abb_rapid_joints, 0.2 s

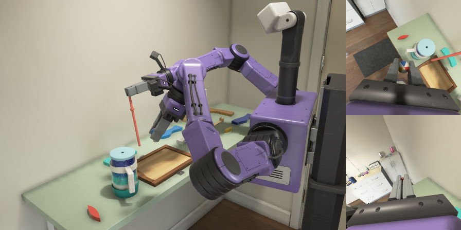R joints 127 5 78 87 -117 -18 -95, 510 253 353, 48 86 -16, 85 -50 -16, 7. L joints 164 79 62 134 38 146 24, 366 341 261, 43 32 -85, 59 -81 0, 27. Torso joints 565. Base. Camera -101 1101 659, 44 -82 -36, -89 -46 -3
T_ROB_R: MoveAbsJ [127.3,5.5,78.3,86.5,-117.3,-18.2,-94.9], vmax, fine, tool0;
T_ROB_R: g_MoveTo 6.5;
T_ROB_L: MoveAbsJ [164.0,79.3,61.6,134.1,38.0,146.3,24.0], vmax, fine, tool0;
T_ROB_L: g_MoveTo 27.3;
Set_torso [564.6];
Set_base [0.0,0.0,0.0];

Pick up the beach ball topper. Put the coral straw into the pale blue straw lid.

T_ROB_R: MoveAbsJ [130.9,-5.3,71.1,73.3,-114.4,-2.1,-107.1], vmax, fine, tool0;
T_ROB_R: g_MoveTo 0.0;
T_ROB_L: MoveAbsJ [164.0,79.5,61.6,134.3,38.0,146.3,24.1], vmax, fine, tool0;
T_ROB_L: g_MoveTo 17.6;
